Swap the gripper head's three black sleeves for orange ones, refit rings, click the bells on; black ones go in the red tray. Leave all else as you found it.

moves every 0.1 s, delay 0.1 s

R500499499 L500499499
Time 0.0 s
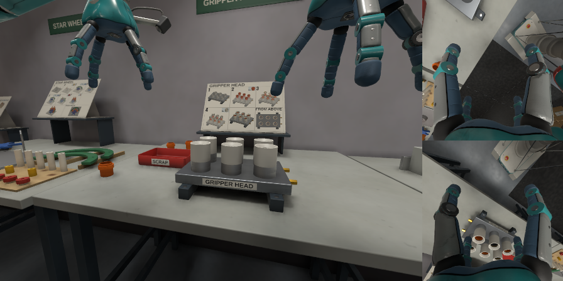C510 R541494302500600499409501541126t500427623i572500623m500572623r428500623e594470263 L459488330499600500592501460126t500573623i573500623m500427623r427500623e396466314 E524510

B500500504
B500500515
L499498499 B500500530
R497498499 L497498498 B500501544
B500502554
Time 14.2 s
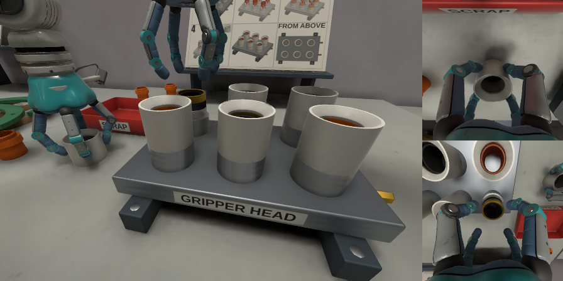C531 R494511317500600500446500584066t500460623i540500623m500540623r460500623e559461286 L442543316499600500584500555052t500532622i531500623m500467623r466500623e377472288 E510531

R499517499 Li479499492m498525490r526499490
R500514499 Li479499492m497525490r526499490
R500508500 Li479499492m497525490r526499490
Li479498492m497525490r526499490
R500499499 Li479498492m497525490r526498490
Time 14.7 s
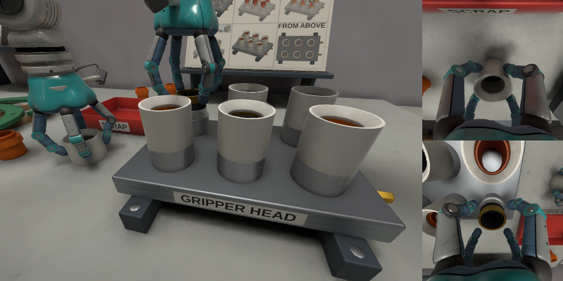C531 R494519318500600500446500584066t500460623i540500623m500540623r460500623e559466286 L442543316499600500584501555052t500532622i531500623m500467623r466500623e377472288 E510531

Li479498492m497525490r526498490
Li479498492m497525490r526498490
Li479498493m497525490r526498490
Li479498493m497525490r526498490
Rt500504500i496500500m500496500r504500500 Lt500489496i484499495m498519493r520499493
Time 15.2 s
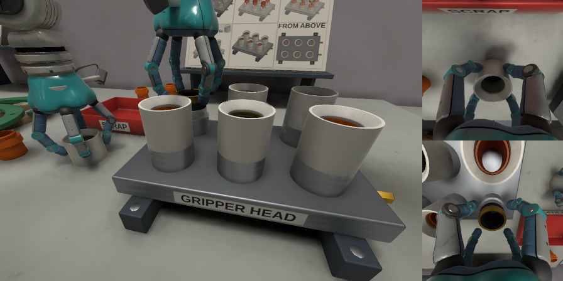C531 R494519317500600500446500584066t500460623i540500623m500540623r460500623e559466286 L442543316499600500584501555052t500532622i531500623m500467623r466500623e377472288 E510531

Rt500512500i488500500m500488500r512500500 Lt500496499i494500499m499507499r507500499
Ri488500500m500488500r512500500 Lt500501500i501500500m500499500r499500500
Rt500512500i488500500m500488500r512500500 Lt500502500i502500500m500498500r498500500
Lt500503500i503500500m500497500r497500500
Rt500506498i491500497m500491497r509500497 Lt500504500i504500500m500496500r496500500
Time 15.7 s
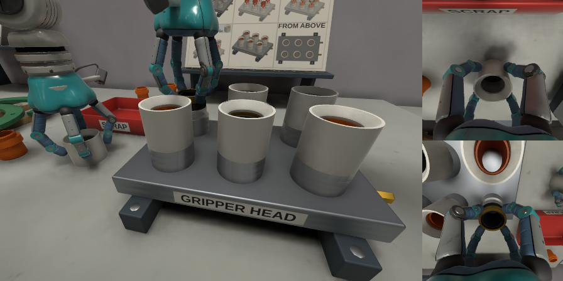C531 R494519317500600500446500584045t500471624i529500624m500530624r470500624e559466286 L442543316499600500584501555057t500534623i534500623m500464623r463500623e377472288 E510531

Rt500512495i482500492m500481492r519500492 Lt500510500i510500500m500491500r491500500
Rt500516492i476500488m500475488r525500488 Li510500500r493500500
Ri477500489m500476489r524500489
Ri478500490
Lm500499500
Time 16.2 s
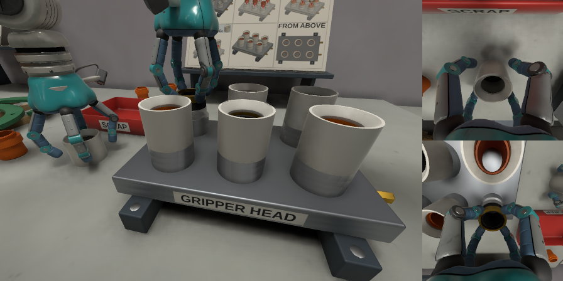C531 R494519317500600500446500584043t500472623i528500623m500528623r472500623e559466286 L442543316499600500584500555075t500544623i544500623m500456623r456500623e377472288 E510531

R500496499m500478490 L499497499
R500493499e499493500 L500494499
R500488499 L500488499
R502483500 L500483499
R511479503 L500477499
